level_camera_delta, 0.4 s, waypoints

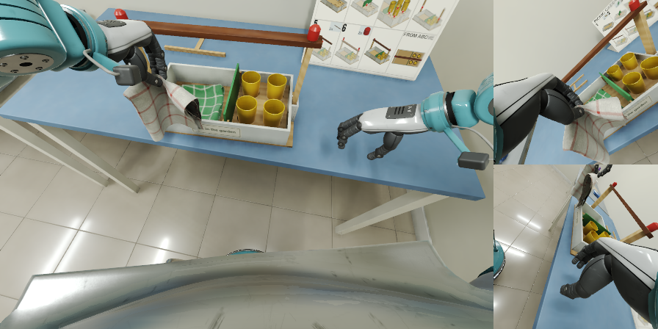R 255 376 243, 0 100 0, -86 0 51, 51, tips 15 14 125, 21 79 126, 4 79 125. L -172 253 325, 4 97 23, -15 23 -96, 0, tips 16 -42 122, 21 -56 124, 5 -56 124. Base. Camera 489, 0 88 47, 100 0 0

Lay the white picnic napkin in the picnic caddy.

R500500500500500500499t500500500i500500500m500500500 L499507502501501500500t501492497i500506497m500502499
